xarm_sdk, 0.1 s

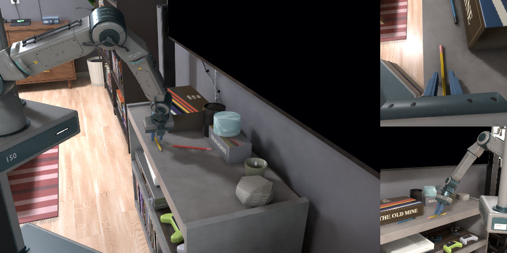R 331 462 703, -36 37 -85, 71 70 0, 22. Camera 1038 -643 1342, -41 81 -41, 89 45 0
arm.set_servo_cartesian([331.0, 462.0, 703.1, 179.9, -31.2, 134.7])
arm.set_gripper_position(170)

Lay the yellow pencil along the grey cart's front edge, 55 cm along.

arm.set_servo_cartesian([324.6, 474.9, 734.4, 178.7, -27.7, 132.0])
